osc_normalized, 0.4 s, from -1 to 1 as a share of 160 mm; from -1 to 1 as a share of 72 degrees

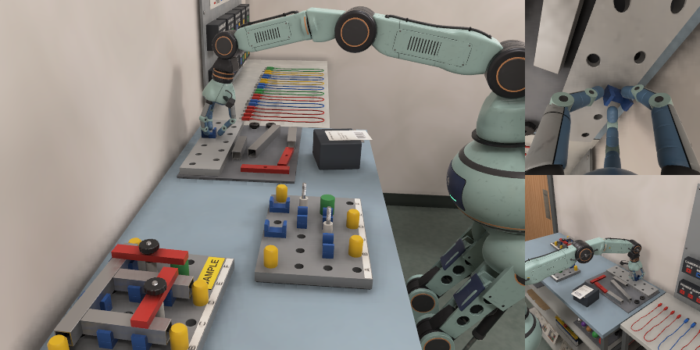R 731 -125 902, 22 1 -98, 98 1 22, 30, tips 0 -23 147, 20 12 147, -20 12 146. Base. Camera 425 1221 1370, 11 -91 -41, -99 -12 0

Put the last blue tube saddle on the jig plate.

[0.000, 0.000, 0.000, 0.000, 0.000, 0.000, 0.76, 0.000, 0.049, 0.000, -0.048, -0.027, 0.003, 0.040, -0.022, 0.004, 0.000, 0.000, 0.000]
